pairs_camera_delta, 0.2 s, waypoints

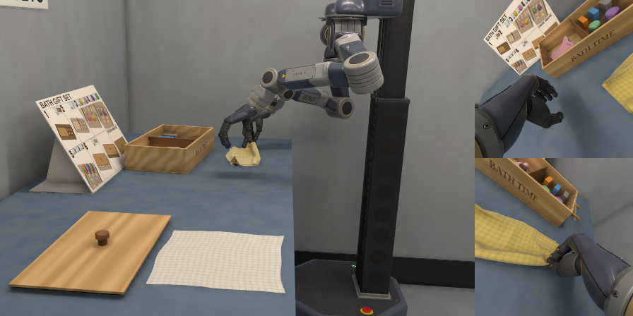R 59 -68 1961, -4 97 22, -98 -8 19, 0, tips 12 41 125, 21 49 125, 5 53 126, -13 47 122, -28 49 109. L -3 -46 1609, -2 97 26, 100 4 -8, 35, tips 15 -22 125, 21 -72 125, 4 -72 125, -13 -73 122, -27 -75 109. Base. Camera 475, 2 -97 -26

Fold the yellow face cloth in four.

R: position x=-9 y=-1 z=-6 rotation rx=+0.0 ry=-7.9 rz=-2.5 thumb thumb_x=+7 thumb_y=+36 thumb_z=-19 index index_x=-2 index_y=-21 index_z=-10 middle middle_x=+0 middle_y=-10 middle_z=-5 ring ring_x=+0 ring_y=+0 ring_z=+0 little little_x=+0 little_y=+0 little_z=+0 | L: position x=+0 y=+0 z=+0 thumb thumb_x=+0 thumb_y=+0 thumb_z=+0 index index_x=+0 index_y=+0 index_z=+0 middle middle_x=+0 middle_y=+0 middle_z=+0 ring ring_x=+0 ring_y=+0 ring_z=+0 little little_x=+0 little_y=+0 little_z=+0 | base forward=+0 left=+0 turn_left=+0.0
